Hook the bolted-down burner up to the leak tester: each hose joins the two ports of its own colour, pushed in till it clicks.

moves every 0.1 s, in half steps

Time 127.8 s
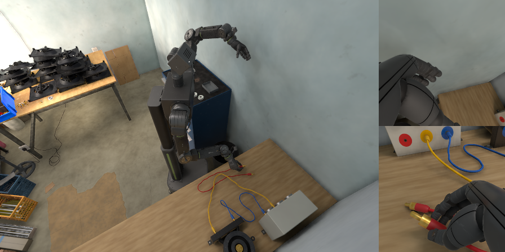C550 R574811405570571510502512401010t513526605i521549605m506549605r491535547l482535543e472759405 L577655517512554416413465465080t513510603i518411604m503411605r489410602l476412586e496651590

R469476465535536499500i497490496r500501499
R466476460533538497500
R460478458531538495500
R455478453529540492500e465496503
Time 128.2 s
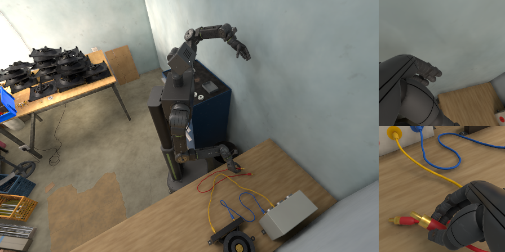C550 R569807398573568509480533408010t512526605i520549605m506549605r491536547l482535543e468759407 L577655517512554416413465465080t513510603i518411604m503411605r489410602l476412586e496651590

R447478450527542492500
R442476445526542490500
R434476440524544487500
R427476432522544487500
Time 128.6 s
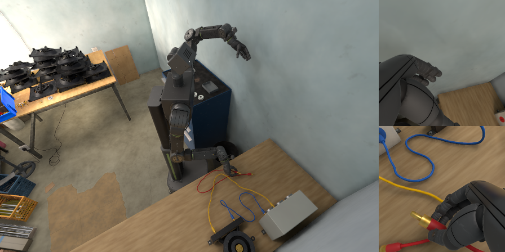C550 R561804391577564502464547419010t512526605i520549605m506549605r491536547l482535543e460758408 L577655517512554416413465465080t513510603i518411604m503411605r489410602l476412586e496651590

R418474427520544487500t503524490e437486503
R409474420520544485500e429482499
R402476412519542485500e426476497
R397478408517540484500e424472495
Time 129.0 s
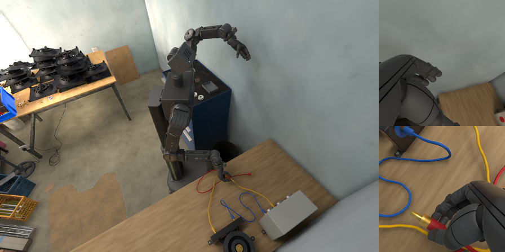C550 R548799379581558491450559437010t513526605i520549605m506549605r491536547l482535543e449756408 L577656517512554416413464465080t513510603i518411604m503411605r489410602l476412586e496651590

R397482402516536486500e427468489
R398486396516532488500e433466478
R406492389516528490500e441464465
R417502382517520492500e455466453
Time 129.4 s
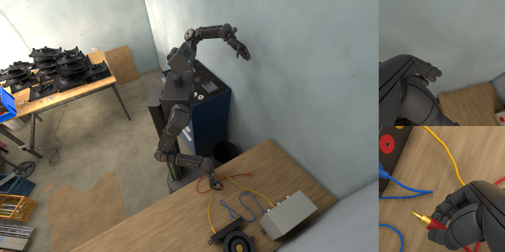C550 R531796362582553480444569454010t513527605i520549605m506549605r491536547l482535543e437750405 L577655517512554416413465465080t513510603i518411604m503411605r489410602l476412586e496651590

R432512374519514495500e480478459
R451526367521506497500e511494457
R472538366521500497500e531498440
R493544374520494499500
